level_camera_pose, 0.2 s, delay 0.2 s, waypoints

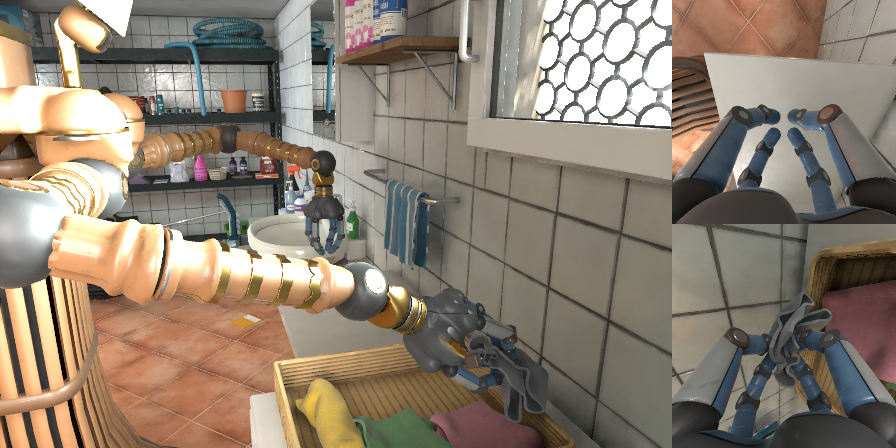R 259 408 705, 81 52 26, -57 60 56, 17, tips 0 -19 177, 21 3 176, 2 18 175, -19 -3 176. L -43 479 1528, 0 100 0, 46 0 89, 23, tips 0 21 179, 21 0 179, -1 -21 179, -21 0 179. Base. Camera 611, 0 25 97, 100 1 0
R565602426581552526443560556017t500500500i500500500m500500500r500500500 L489620632500600500546500589023t500500500i500500500m500500500r500500500 B500500500

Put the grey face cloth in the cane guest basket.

R566603426581552526443560556003t500509496i485497492m498488493r515503492 Lt500499500r500500501
